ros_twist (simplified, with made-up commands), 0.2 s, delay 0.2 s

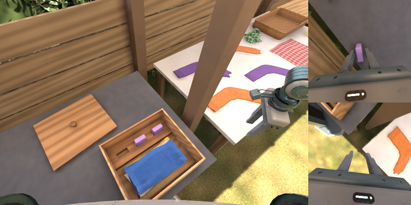R 395 -381 209, 0 0 -100, 95 -30 0, 50. L 399 826 47, 0 0 -100, -99 -17 0, 42. Base. Head 0 54. Camera 127 1 754, 58 0 -81, 0 -100 0

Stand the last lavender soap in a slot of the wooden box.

right_twist: {linear: {x: 0.000, y: 0.000, z: 0.000}, angular: {x: 0.00, y: 0.00, z: 0.00}}
right_gripper: {position: 0.050}
left_twist: {linear: {x: 0.000, y: 0.000, z: 0.000}, angular: {x: 0.00, y: 0.00, z: 0.00}}
left_gripper: {position: 0.033}
cmd_vel: {linear: {x: 0.000, y: 0.000}, angular: {z: 0.00}}
head: {pan: 0.00, tilt: 0.00}
